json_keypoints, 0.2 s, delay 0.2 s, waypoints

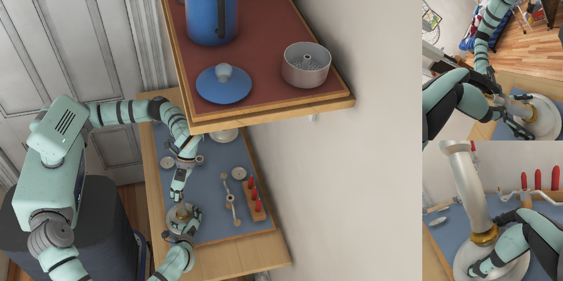R 474 -83 35, -41 76 -50, 86 51 7, 81, tips 14 -8 103, 20 89 104, 6 89 105. L 473 -81 189, -1 0 -100, 32 95 0, 24, tips 13 -21 104, 20 -57 105, 5 -58 105. Base. Camera 571 -737 1273, 1 63 -78, 100 -5 -3
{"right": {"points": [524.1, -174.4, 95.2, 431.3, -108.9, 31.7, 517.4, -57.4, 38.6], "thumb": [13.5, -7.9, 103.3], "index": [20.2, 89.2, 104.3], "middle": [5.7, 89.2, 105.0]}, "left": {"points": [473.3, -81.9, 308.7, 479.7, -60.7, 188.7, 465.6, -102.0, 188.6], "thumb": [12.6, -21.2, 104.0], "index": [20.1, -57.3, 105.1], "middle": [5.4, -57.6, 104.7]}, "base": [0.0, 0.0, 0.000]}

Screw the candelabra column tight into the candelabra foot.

{"right": {"points": [523.9, -174.7, 94.7, 431.1, -109.3, 31.3, 517.1, -57.8, 38.0], "thumb": [9.5, -4.9, 103.2], "index": [20.0, 88.6, 104.8], "middle": [4.4, 86.0, 106.2]}, "left": {"points": [472.3, -82.2, 308.2, 492.2, -59.6, 188.2, 452.4, -104.8, 188.2], "thumb": [12.6, -12.8, 104.0], "index": [20.1, -65.6, 105.1], "middle": [5.4, -65.9, 104.7]}, "base": [0.0, -0.2, 0.000]}
